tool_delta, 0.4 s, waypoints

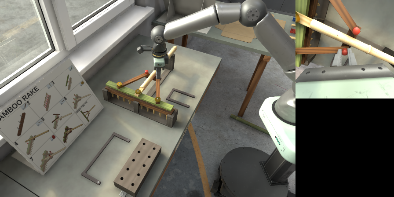R 51 743 881, 0 100 0, -2 0 100, 16. Camera 878, 0 72 69, 100 0 0

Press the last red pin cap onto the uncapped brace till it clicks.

R500500501500500500510
